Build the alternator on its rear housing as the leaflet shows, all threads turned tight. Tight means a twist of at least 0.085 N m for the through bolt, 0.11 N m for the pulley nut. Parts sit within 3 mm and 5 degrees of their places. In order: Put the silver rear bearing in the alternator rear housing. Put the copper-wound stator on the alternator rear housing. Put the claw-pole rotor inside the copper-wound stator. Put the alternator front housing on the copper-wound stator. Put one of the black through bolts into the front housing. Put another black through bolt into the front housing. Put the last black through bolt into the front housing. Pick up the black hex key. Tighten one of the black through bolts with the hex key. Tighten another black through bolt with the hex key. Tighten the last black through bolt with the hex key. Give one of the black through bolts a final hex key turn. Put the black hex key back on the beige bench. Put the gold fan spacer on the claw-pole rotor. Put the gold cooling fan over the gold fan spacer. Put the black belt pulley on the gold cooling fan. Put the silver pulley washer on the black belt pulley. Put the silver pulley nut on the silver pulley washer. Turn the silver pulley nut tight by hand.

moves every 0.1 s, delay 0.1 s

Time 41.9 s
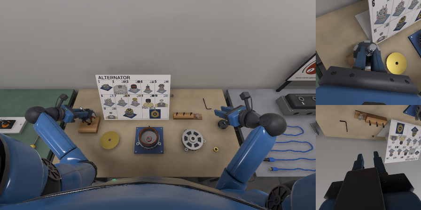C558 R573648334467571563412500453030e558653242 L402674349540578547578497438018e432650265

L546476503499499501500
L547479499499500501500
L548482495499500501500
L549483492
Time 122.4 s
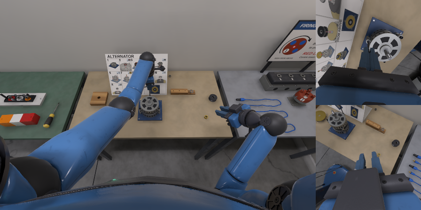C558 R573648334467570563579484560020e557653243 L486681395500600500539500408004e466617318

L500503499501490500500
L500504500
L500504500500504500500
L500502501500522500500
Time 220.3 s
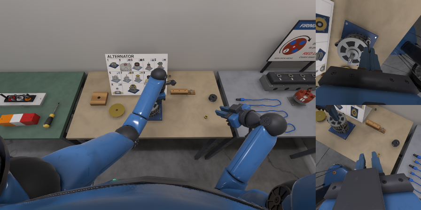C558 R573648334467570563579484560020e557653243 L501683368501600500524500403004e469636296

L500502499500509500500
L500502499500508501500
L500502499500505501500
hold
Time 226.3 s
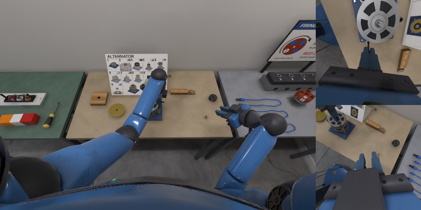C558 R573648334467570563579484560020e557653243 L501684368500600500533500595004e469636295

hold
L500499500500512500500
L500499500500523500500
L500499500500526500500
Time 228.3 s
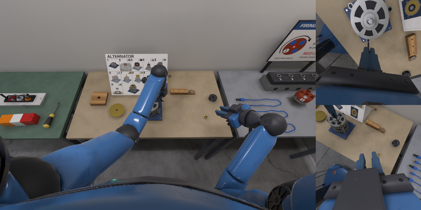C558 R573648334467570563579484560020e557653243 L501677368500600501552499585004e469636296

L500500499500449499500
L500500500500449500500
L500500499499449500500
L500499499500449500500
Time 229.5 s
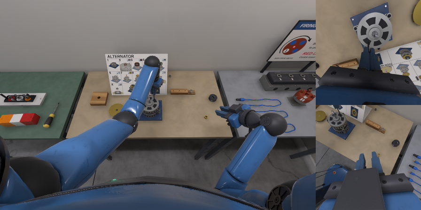C558 R573648334467570563579484560020e557653243 L493678384500600499411501545004e468627307

L485498527501486500500
L490499518500490500500
L495499510500495500500
L498499504501498500500
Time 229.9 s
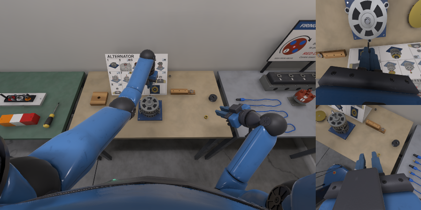C558 R573648334467570563579484560020e557653243 L487678395500600500404500527004e466616318

L499499501
hold
hold
hold
L500501499500493500500
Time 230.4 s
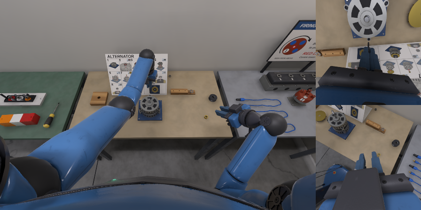C558 R573648334467570563579484560020e557653243 L486677396500600500403500526004e466616318

L500503498499487500500
L499503498499487500500
L499502499500488500500
L499503498500490500500
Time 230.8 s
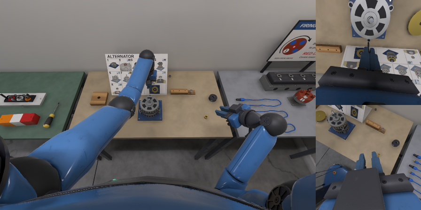C558 R573648334467570563579484560020e557653243 L486679395500600500400500509004e466616318

L500503498500492500500
L500503499500493500500
L500503499500495500500
L500503499500497500500
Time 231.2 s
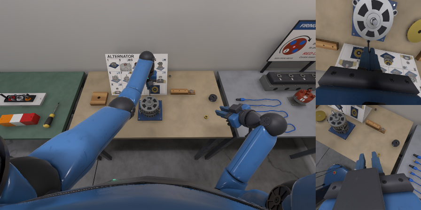C558 R573648334467570563579484560020e557653243 L486680395500600500400500496004e466617317

L500503500500498500500
L500504500
L500505500
L500505499
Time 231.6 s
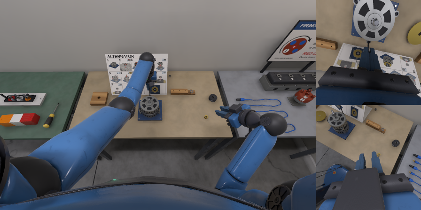C558 R573648334467570563579484560020e557653243 L486682394500600500400500494004e466617318

L500504500500501500500
L500502500500508500500
L500502501500514500500
L500502501500511500500
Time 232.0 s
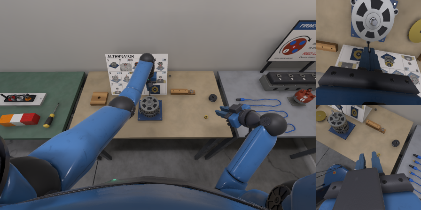C558 R573648334467570563579484560020e557653243 L486683395500600500400500502004e466617318

hold
hold
L499502501500510500500
L499502501501520499500
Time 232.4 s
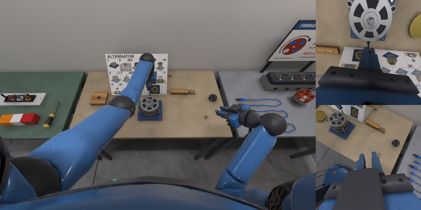C558 R573648334467570563579484560020e557653243 L486683395500600499401500511004e466616319

L498502500501523499500
L499502499501524500500
L499502499500524501500
L499502499500524501500
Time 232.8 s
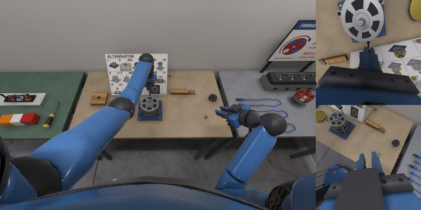C558 R573648334467570563579484560020e557653243 L486683395501600500411500545004e465617318

L500502498500524500500
L500502498500524500500
L501502498499524500500
L501502499499524500500
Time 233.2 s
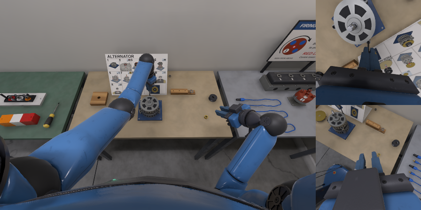C558 R573648334467570563579484560020e557653243 L486683394500600500436500577004e466618317

L501502500499523500500
L501502500499523500500
L501502501500524500500
L501502501500523500500
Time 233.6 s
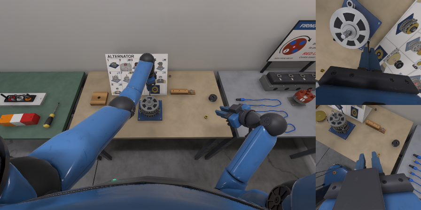C558 R573648334467570563579484560020e557653243 L486683395500600500466500594004e466616318

L500502501500514499500
hold
hold
hold
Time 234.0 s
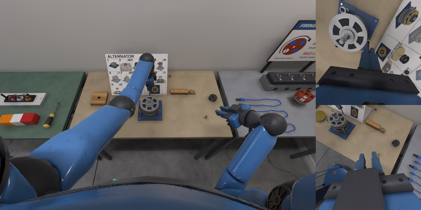C558 R573648334467570563579484560020e557653243 L486683395500600499478501598004e466616319

L500502500500512500500
L500502500500523500500
L500502500500526500500
L500502500500526500500
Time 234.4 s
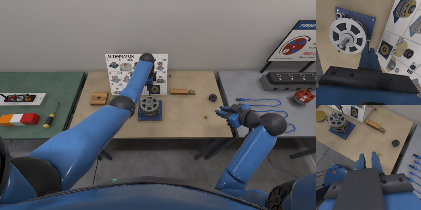C558 R573648334467570563579484560020e557653243 L486683395500600499500501600004e466616319

L499502499500526500500
L499502499500524499500
L499502500500515500500
L500502500500506500500
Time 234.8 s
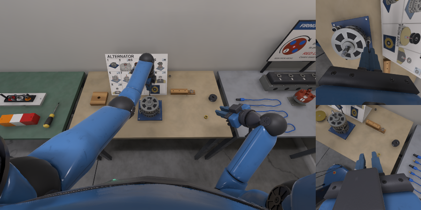C558 R573648334467570563579484560020e557653243 L486683395500600500535500594004e466617318

hold
hold
L500502500500511500500
L500502500500522500500
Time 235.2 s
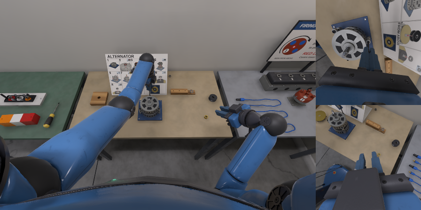C558 R573648334467570563579484560020e557653243 L486683395500600500540500592004e466616318

L500502500500526500500
L499502500500526500500
L499502500500526500500
L500502500500524500500
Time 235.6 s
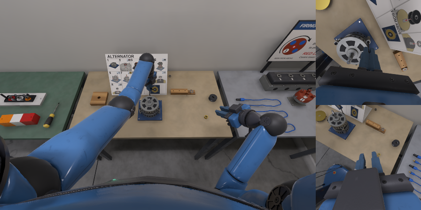C558 R573648334467570563579484560020e557653243 L486683395500600499571500570004e466616318

L500502500500515500500
hold
hold
L500501500500511500500
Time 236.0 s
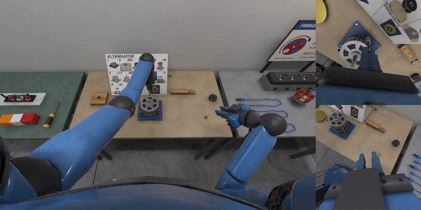C558 R573648334467570563579484560020e557653243 L486683395500600499583500556004e466616319

L500501500500522500500
L500501500500525500500
L500501500501525500500
L500501500501525500500
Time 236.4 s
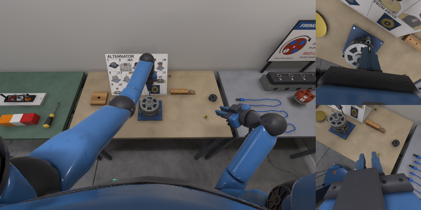C558 R573648334467570563579484560020e557653243 L486683395500600499596500528004e466616318

L500500500500523500500
L500500501500515500500
hold
hold
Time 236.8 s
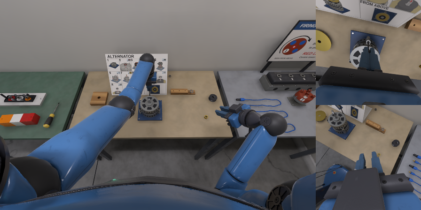C558 R573648334467570563579484560020e557653243 L486684395500600499600500501004e466616318

L500495500
L500492500501497500500
L500491500500478500500
L500494499500457500500
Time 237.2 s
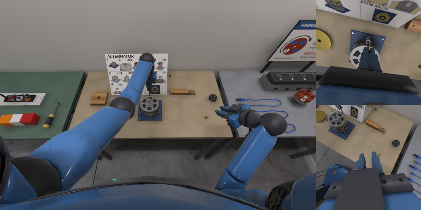C558 R573648334467570563579484560020e557653242 L486682394500600500600500508004e466617317

L500499497500449500500
L500500499500448500500
L499501500500448500500
L499501500499448500500
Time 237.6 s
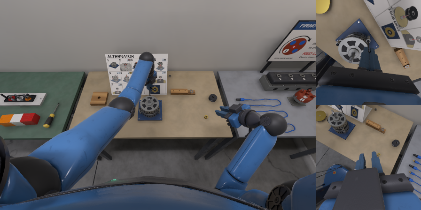C558 R573648334467570563579484560020e557653243 L486681395500600500565500576004e466617318

L500500500499447500500
L500499499500447501500
L500499499500447501500
L501499499500447500500
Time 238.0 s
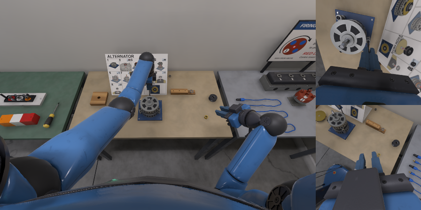C558 R573648334467570563579484560020e557653243 L486681394500600500490500599004e466617317

L501500499500447500500
L500500499500448500500
L500500500500448500500
L500500500500447500500
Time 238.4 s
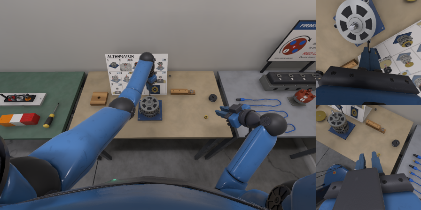C558 R573648334467570563579484560020e557653243 L486681394500600500421500561004e466617317

L500499500500447500500
L500499500500447500500
L500500500500447500500
L500500500500448500500
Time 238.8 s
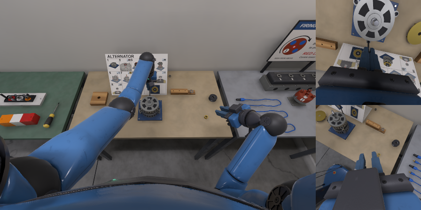C558 R573648334467570563579484560020e557653243 L486681394500600500401500484004e466617317

L501499500500448500500
L501499500500447500500
L500500500500447500500
L500500500500448500500
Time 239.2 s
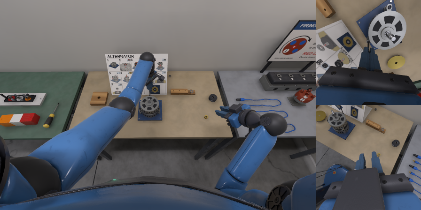C558 R573648334467570563579484560020e557653243 L486681394500600500444500417004e466617317

L500499500500448500500
L500499500500447500500
L499500500500447500500
L499500500500451500500
